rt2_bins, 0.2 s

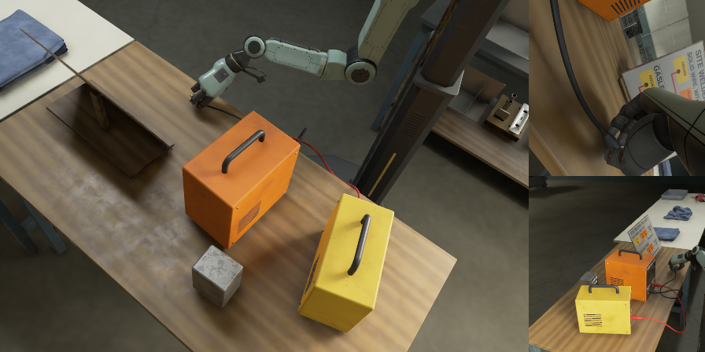R 550 231 26, 54 2 -84, 12 99 10, 14, tips 20 39 148, 31 73 150, 7 71 149, -13 49 71. Base. Camera 49 1135 1118, 14 -55 -83, -91 -40 12

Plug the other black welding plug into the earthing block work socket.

0 121 130 150 125 128 132 254 128 124 130 128 131 128 128 130 128 128 129 126 128 128 128
